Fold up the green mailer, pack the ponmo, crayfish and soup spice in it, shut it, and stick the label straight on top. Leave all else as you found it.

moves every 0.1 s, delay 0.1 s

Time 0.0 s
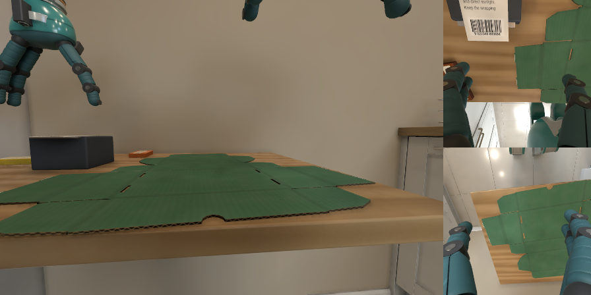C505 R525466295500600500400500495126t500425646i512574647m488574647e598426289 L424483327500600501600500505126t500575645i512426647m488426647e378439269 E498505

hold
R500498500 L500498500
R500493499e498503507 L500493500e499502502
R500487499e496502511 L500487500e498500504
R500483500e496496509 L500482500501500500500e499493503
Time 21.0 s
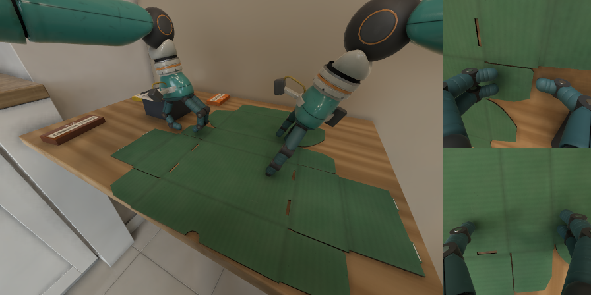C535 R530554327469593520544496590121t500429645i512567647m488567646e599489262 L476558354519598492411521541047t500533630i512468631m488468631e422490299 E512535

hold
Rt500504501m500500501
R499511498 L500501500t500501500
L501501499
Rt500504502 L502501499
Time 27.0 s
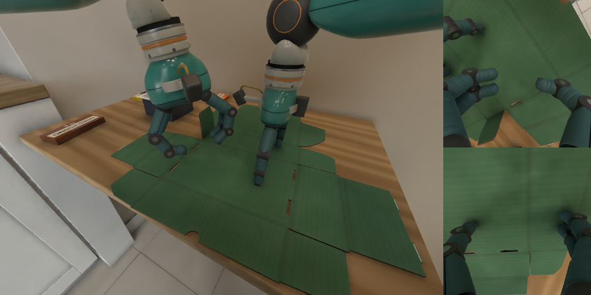C535 R523555321500600500542500591120t500431645i512567646m488568647e580483274 L490543313521598500410519460047t500533630i512468631m488468631e406488294 E512535

R515491509510500516500 L487491527502523507500t500497499i500503499m500503499
R518488509512501518500i500499500 L485488533502527508500t500497500i500502500m500502500
R516489508511501517500 L488489535502528508500t500497500i500504500m500504500
R511492506507500512500 L495492539501528507500t500497500
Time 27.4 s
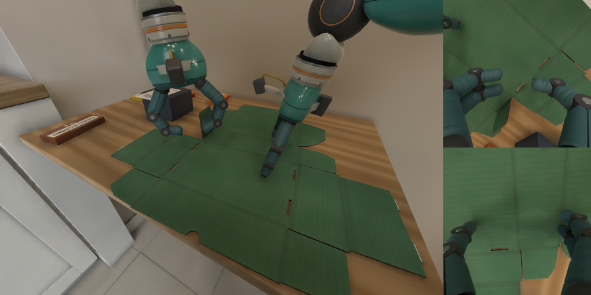C535 R528551325478597515543496590119t500432645i512568646m488568647e597486264 L484538325510599497401510493036t500527629i512474630m488474630e410481298 E512535

R506496504504500506500 L504495544500527506500t500497500
R502499502502500503500 L510497546499525505500t500499499i500502499m500502499
L512501545499522505500t500493497i500506498m500506498
L511511534499515504500t500501500i500501500m500501500
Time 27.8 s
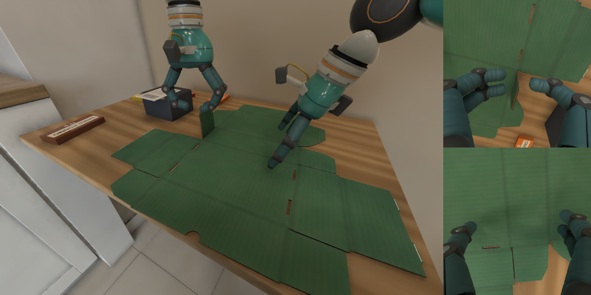C535 R530549327470593520544495590119t500432645i512567647m488568647e601486262 L486536344500600493405502531028t500524629i512479630m488479630e429477303 E512535

L508522522499508502500t500496499i500504499m500504499
L505530514499503501500t500501501i500498501m500498501
L504531510499501501500
L503520505t500502501
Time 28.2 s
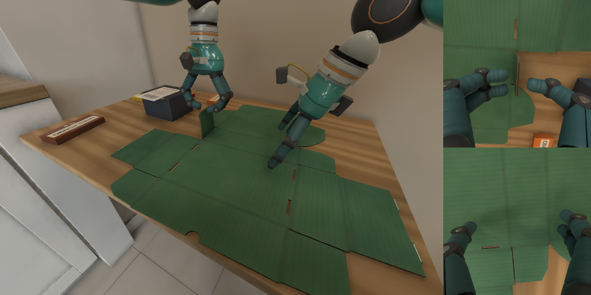C535 R530549326470593520544495590119t500432645i512567647m488568647e601486262 L489544352496599491409501542022t500521628i512481630m488481630e441479303 E512535

Lt500501501
hold
hold
hold
